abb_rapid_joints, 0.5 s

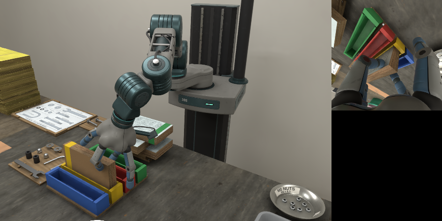R joints 20 -37 53 68 45 59 -12, 685 -68 125, -1 -39 -92, 98 -17 6, 23, tips 0 -20 156, 97 0 156, 0 22 157, -97 0 156. Torso joints 581. Base. Camera 1273 377 620, -83 -36 -41, -40 91 1
MoveAbsJ [19.7,-37.0,53.3,67.6,45.5,58.7,-12.0], vmax, fine, tool0;
g_MoveTo 23.3;
Set_thumb [0.0,-20.0,156.1];
Set_index [96.9,0.0,155.9];
Set_middle [0.0,22.3,157.0];
Set_ring [-97.2,0.0,155.8];
Set_torso [581.3];
Set_base [0.0,0.0,0.0];

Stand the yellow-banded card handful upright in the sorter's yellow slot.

MoveAbsJ [19.9,-36.8,54.8,67.3,44.0,58.0,-10.6], vmax, fine, tool0;
g_MoveTo 8.7;
Set_thumb [0.0,-2.5,147.1];
Set_index [97.0,0.0,155.8];
Set_middle [0.0,-9.2,137.5];
Set_ring [-96.9,0.0,156.0];
Set_base [0.1,0.0,0.0];
